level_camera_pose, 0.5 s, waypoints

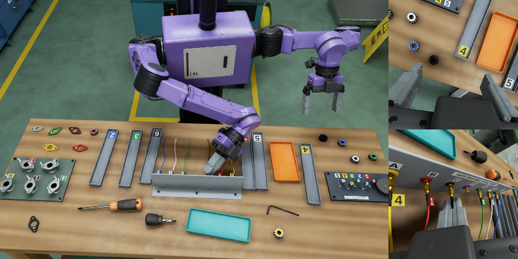R 48 910 559, -60 50 -63, -66 -75 2, 3. L 419 796 727, 5 93 -37, -99 0 -12, 94. Base. Camera 950, 0 78 63, 100 0 0
R512728390440550437434425502003 L605699432505593463401500488094 B500500500

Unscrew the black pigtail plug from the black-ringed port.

R512728390440551438435424502018 L605699432504593463401500488094
